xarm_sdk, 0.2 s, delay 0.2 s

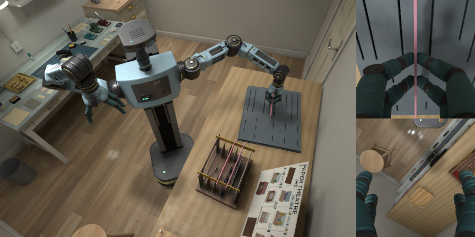R 367 -184 570, 0 0 -100, 0 100 0, 112, tips 19 -66 131, 19 66 131, -19 66 131, -19 -66 131. L 213 699 125, 0 1 -100, 56 83 1, 0, tips 19 6 131, 19 -7 131, -19 -6 131, -19 7 130. Base. Camera 949 37 1162, -61 5 -79, 25 96 -13
right.set_servo_cartesian([367.0, -184.2, 569.8, 180.0, -0.1, -180.0])
right.set_gripper_position(850)
right.move_thumb(18.6, -65.9, 131.1)
right.move_index(18.6, 65.7, 131.2)
right.move_middle(-18.6, 65.7, 131.2)
right.move_ring(-18.6, -65.7, 131.2)
left.set_servo_cartesian([212.5, 699.2, 125.1, 179.5, -0.3, 146.2])
left.set_gripper_position(0)
left.move_thumb(18.7, 6.5, 130.6)
left.move_index(18.6, -6.7, 130.6)
left.move_middle(-18.6, -6.4, 130.5)
left.move_ring(-18.6, 6.8, 130.4)
base.move(0.0, 0.0, 0.0)

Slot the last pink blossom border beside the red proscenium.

right.set_servo_cartesian([367.2, -184.3, 569.8, 180.0, -0.1, -180.0])
left.set_servo_cartesian([269.4, 608.7, 178.3, 179.8, -0.1, 144.2])
left.move_thumb(18.7, -8.2, 123.2)
left.move_index(18.6, 14.8, 118.7)
left.move_middle(-18.6, 15.0, 118.1)
left.move_ring(-18.6, -13.0, 119.1)
base.move(0.0, -0.1, 0.0)
